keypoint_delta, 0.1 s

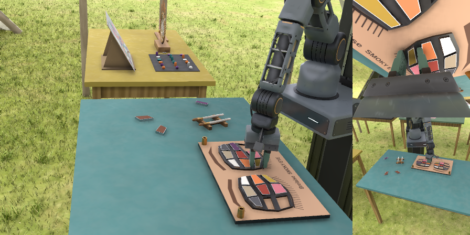R 279 610 1107, 0 100 0, -99 0 11, 28. Base. Camera 1441, 2 40 92, 100 -5 0

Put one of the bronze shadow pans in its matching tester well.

R500500500505500500495500501 B500500500
